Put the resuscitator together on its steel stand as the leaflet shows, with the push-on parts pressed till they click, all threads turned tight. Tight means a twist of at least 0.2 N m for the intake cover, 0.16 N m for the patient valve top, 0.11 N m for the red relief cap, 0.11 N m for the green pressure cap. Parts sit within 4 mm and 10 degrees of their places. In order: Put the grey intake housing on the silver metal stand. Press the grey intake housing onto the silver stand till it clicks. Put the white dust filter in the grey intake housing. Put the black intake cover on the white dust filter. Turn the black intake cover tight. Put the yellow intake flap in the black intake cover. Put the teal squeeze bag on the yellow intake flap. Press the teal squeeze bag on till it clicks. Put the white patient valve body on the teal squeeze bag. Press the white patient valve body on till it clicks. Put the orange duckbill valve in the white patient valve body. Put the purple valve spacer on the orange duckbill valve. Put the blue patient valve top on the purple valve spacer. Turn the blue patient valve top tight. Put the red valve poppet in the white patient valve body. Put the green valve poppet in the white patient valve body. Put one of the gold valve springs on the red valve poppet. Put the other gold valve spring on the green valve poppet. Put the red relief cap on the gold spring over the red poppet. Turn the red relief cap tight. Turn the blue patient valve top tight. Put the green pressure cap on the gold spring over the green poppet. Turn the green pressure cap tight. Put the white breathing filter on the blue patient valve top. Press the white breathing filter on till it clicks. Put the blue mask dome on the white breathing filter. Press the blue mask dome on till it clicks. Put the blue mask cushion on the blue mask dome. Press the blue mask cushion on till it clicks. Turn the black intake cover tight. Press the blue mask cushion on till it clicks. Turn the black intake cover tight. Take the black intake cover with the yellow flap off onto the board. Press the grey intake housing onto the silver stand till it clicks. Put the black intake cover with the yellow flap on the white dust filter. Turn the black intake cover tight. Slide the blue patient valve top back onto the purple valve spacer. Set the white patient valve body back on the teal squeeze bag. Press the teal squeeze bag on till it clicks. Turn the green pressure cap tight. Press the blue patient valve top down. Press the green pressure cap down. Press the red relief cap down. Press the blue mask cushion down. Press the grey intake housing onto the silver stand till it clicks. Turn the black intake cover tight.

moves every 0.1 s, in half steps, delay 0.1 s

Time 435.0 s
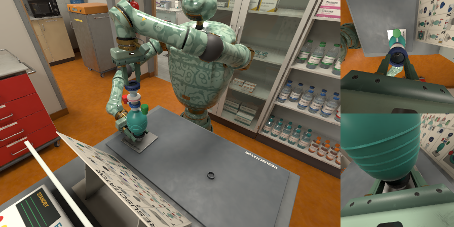C537 R472643394570531436433500426063e435605498 L468573398499600500418499443037e537540400

hold
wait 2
L500508500
L500510500
hold
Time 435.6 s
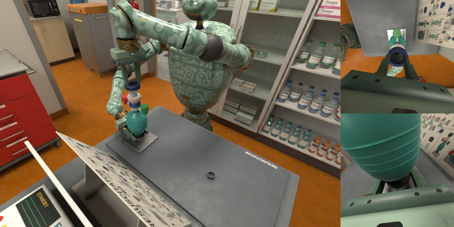C537 R472643394570531436433500426063e435605498 L468573398499600500418499443037e537540400

L499510499501500499500
hold
hold
hold
